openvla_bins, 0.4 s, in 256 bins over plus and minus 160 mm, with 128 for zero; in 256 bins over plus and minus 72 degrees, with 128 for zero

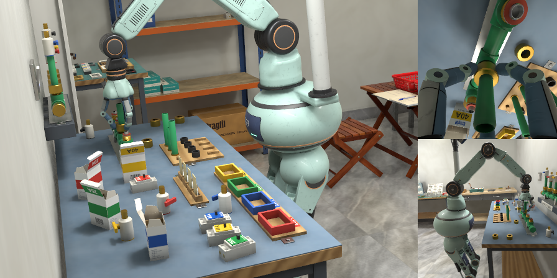R -277 -47 1777, 7 95 30, 99 -10 9, 33, tips 0 -25 146, 20 11 146, -22 13 147. Base. Camera 574, -8 -95 -30

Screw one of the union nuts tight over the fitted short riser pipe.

128 128 128 133 196 150 32 128 129 128 127 128 128 128 127 128 128 128 128
